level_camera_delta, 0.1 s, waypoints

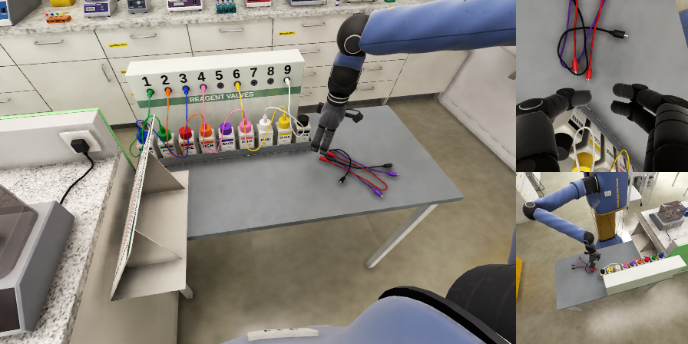R 225 597 620, -2 100 0, -47 -1 -88, 30, tips 0 -27 159, 15 25 160, -15 25 160. Base. Camera 1506, 0 77 64, 100 0 0

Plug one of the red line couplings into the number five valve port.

R517513509501497497499t500500500i500500499m500500500 B500500500
